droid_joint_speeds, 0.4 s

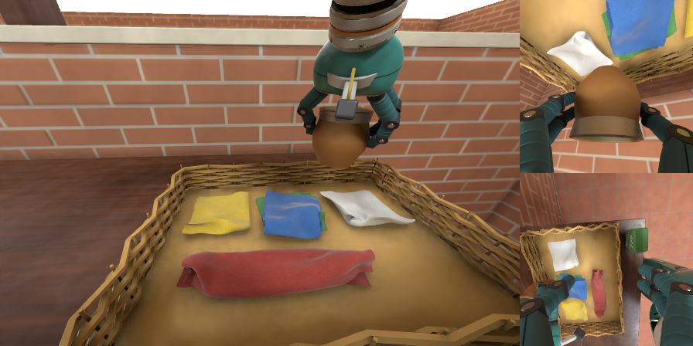R joints 131 91 -107 133 -65 79 58, 314 -252 275, 1 1 -100, -100 -5 -1, 89, tips 0 -54 146, 12 52 147, -12 52 147. L joints 93 21 -72 96 51 -77 -20, 493 -139 184, 54 -27 -80, 45 89 0, 80, tips 0 50 146, 12 -48 147, -12 -47 146. Torso joints 481. Base. Head 0 29. Camera 199 0 262, 88 0 -48, 0 -100 0

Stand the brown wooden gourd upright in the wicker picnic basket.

[0.01, -0.01, 0.01, 0.02, 0.00, 0.00, 0.06, 0.29, 0.000, 0.000, 0.000, 0.000, 0.000, 0.000, 0.000, 0.000, 0.000, 0.00, -0.03, -0.01, 0.00, -0.01, 0.01, -0.01, 0.48, 0.000, 0.000, 0.000, 0.000, 0.000, 0.000, 0.000, 0.000, 0.000, 0.000, 0.000, 0.000, 0.000, 0.00, 0.00]
